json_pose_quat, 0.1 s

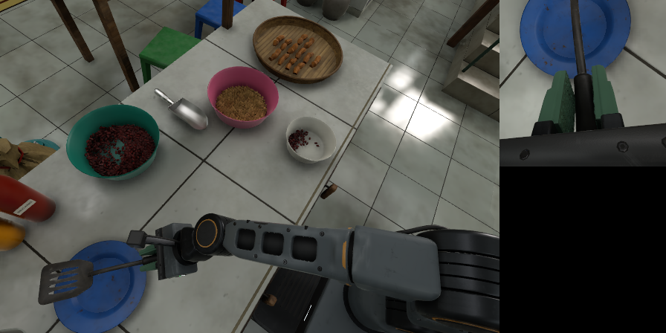R 576 247 125, 53 56 -64, 73 -68 0, 20. Camera 436 210 696, 15 -43 -89, -82 -56 13
{"arm": {"position": [0.576, 0.247, 0.125], "rotation": [0.168, -0.830, -0.362, -0.389], "gripper": 0.020}}

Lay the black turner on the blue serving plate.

{"arm": {"position": [0.580, 0.270, 0.110], "rotation": [0.180, -0.824, -0.365, -0.395], "gripper": 0.000}}
